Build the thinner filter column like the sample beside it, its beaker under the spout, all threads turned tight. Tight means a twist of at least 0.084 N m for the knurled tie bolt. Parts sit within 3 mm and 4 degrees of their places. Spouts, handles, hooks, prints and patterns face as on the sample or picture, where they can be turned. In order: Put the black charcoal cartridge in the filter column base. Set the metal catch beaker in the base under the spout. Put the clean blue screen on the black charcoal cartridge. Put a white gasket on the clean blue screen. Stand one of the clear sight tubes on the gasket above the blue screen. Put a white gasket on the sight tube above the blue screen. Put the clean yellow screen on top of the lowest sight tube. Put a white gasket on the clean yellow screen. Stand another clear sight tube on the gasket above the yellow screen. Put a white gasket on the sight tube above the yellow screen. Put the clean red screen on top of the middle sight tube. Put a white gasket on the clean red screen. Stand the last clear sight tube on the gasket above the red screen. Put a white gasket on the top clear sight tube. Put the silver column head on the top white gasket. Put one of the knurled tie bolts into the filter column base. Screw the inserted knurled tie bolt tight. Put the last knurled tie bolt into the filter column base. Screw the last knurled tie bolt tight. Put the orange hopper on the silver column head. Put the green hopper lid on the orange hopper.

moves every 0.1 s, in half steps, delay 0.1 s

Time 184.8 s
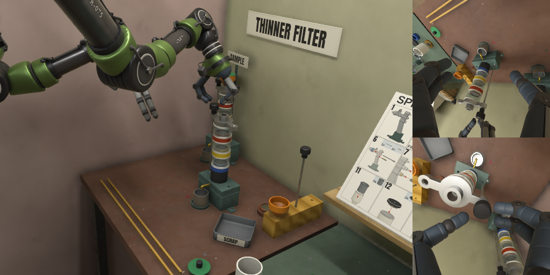C525 R511595518503600499412503548033t500474630i512525631m488525631e458552450 L464602511541589479493526596090t500554646i512447647m488447647e363576484

R474498505492466481500
R474508505492466481500
R480514506495472485500
R489518503
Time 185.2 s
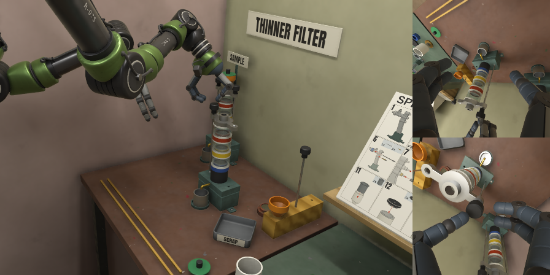C525 R507595520514599496406515530033t500474630i512525631m488525631e452556448 L463602511541589479493526596090t500554646i512447647m488447647e363576484

R496514500
hold
hold
Rt500499500
